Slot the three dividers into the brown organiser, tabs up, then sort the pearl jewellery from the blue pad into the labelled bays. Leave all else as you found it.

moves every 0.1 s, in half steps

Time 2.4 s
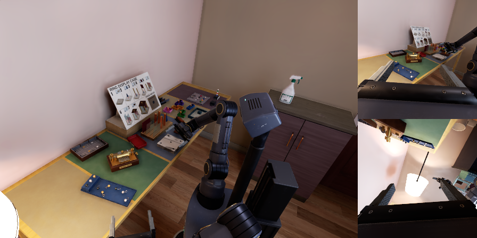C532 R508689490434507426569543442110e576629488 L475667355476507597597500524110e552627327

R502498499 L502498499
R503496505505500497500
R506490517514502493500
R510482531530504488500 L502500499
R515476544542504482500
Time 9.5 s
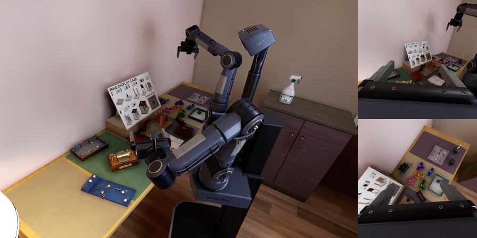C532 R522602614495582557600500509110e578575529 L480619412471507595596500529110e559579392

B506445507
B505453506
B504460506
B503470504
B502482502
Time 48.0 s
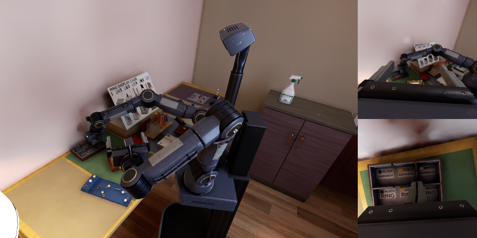C532 R385722506472594520559500581003e468644527 L462619402467507594594500533110e542579382

hold
R503502501500500500510
R503496501
R503478501
R504456500500500500514
R509430496500498500500e511466510
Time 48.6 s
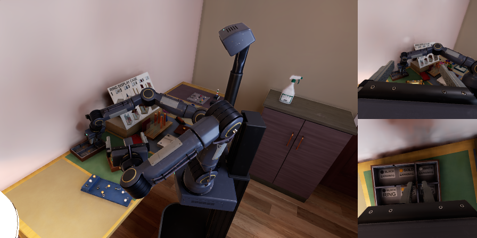C532 R385717506473594520559500581022e469642528 L462619402467507594594500533110e542579382

R520418490500494500500
R547428482499486498500
R575438466498476496500
R593450458498470496500
R598456455498468496500e540444543
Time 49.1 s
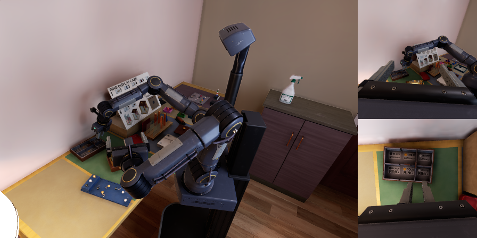C532 R400701498471595515544500590022e476626536 L462619402467507594594500533110e542579382

R599460457498468496500
R602460462499468498500
R604462477499466498500
R609464496499466498500e564450549
R605468520497468499500e573456560
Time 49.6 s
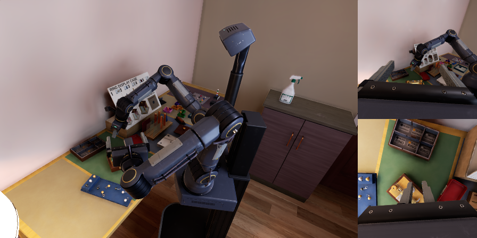C532 R424692492469595506519500598022e489611546 L462619402467507594594500533110e542579382

R600472543497470499500e586456563
R594478561498472501500e599456563
R587484574500476500500e607462557
R582488583500478500500e616464548
R576488583500480500500e619464536
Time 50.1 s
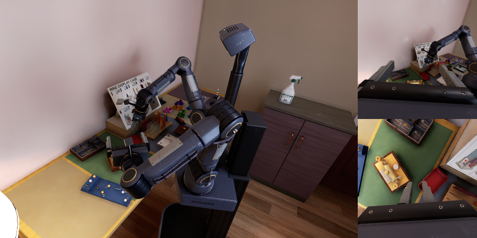C532 R449686510468595498494500600022e515601561 L462619402467507594594500533110e542579382

R577488587500480500500e628462523
R575488582500480500500e627456497
R567490574501482502500
R557490564499484503500e595456459
R549494556498488501500e575460448
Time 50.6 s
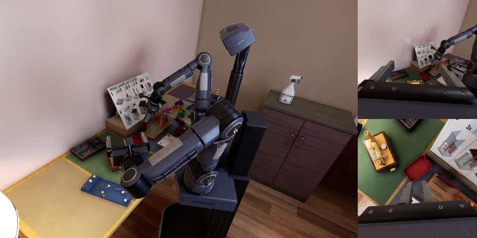C532 R465684528467594492478501598022e546590559 L462619403467507594594500533110e541579382

R539496544500490500500e552472455
R527496529e533484471
R513498514
hold
R503500501500498500500
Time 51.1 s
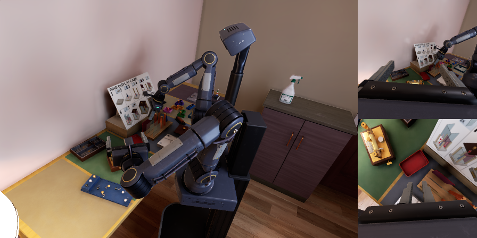C532 R470683533467594491475500597022e553586552 L462619402467507594594500533110e541579382

hold
hold
hold
B499498500
B496493500
B492484500
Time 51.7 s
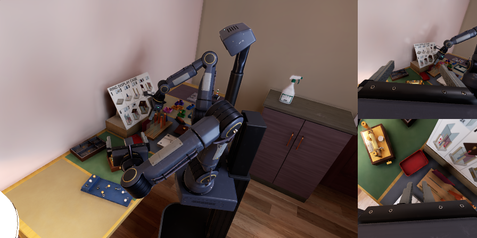C532 R470683534467594491474500597022e554586554 L462619403467507594594500533110e542579383

B488474500
B483464500
R503500505 B479456500
B476449500
B473445500
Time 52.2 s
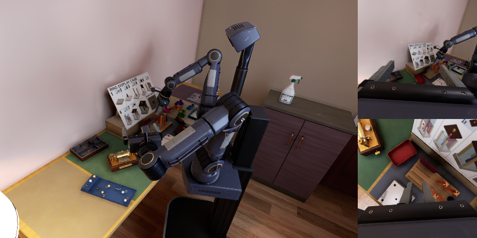C532 R481683553467594491474500597022e564586572 L473619422467507594594500533110e553579401

B471440500
B470438500
B469435501
B468434501
B469435500
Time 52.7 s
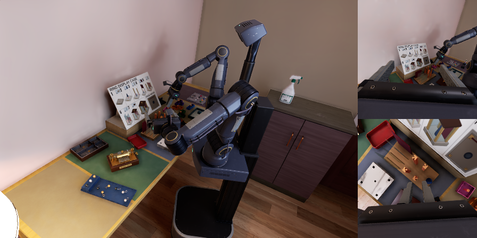C532 R498683583467594491474500596022e582586603 L491619452467507594594500533110e571579432

B471439500
B473444500
B476450500
B479456500
B483464500
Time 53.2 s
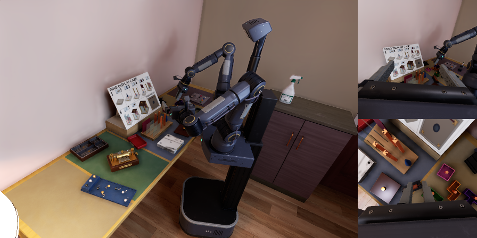C532 R514683610467594490474501596022e598586629 L507619479467507594594500533110e586579458

B487473500
B491483500
B496493500
hold
hold
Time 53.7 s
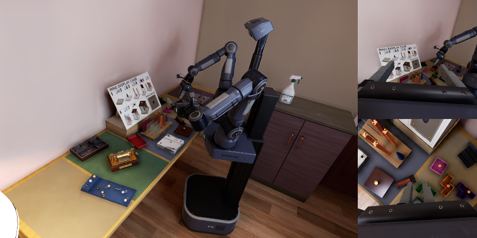C532 R519683618467594491474500596022e602586637 L512619487467507594594500533110e591579466

hold
hold
hold
hold
hold
R501502515500494500500
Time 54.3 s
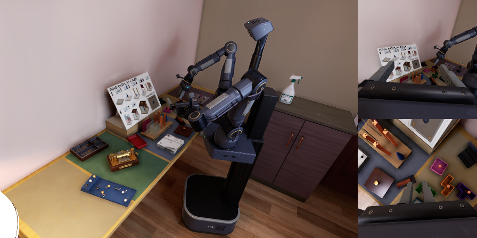C532 R519683618467594491474500596022e602586637 L511619486467507594594500533110e591579466

R498506537500488500500
R495512564502480499500
R492516579502474499500
R482520593500470500500
R473522597500470500500
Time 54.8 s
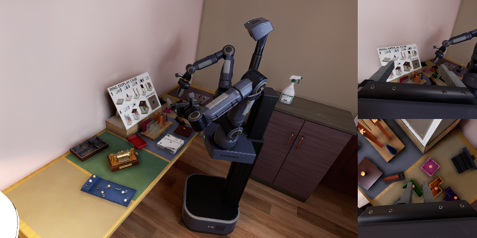C532 R517686631470594486459500591022e604598652 L511619486467507594594500533110e591579466

R464522595502472499500
R454522589502474499500e467582565
R443522585500476500500e453584558
R436522580500480500500e442578546
R426522573501484502500e431572533
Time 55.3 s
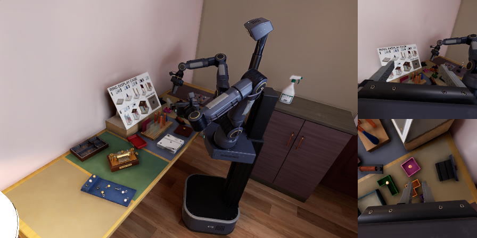C532 R503693657475594478437501578022e594619669 L511619487467507594594500533110e591579466

R423520566501486502500e424568523
R419518563501488502500e420566514
R418518564501488502500
R421524562501488502500
R426530558502488504500
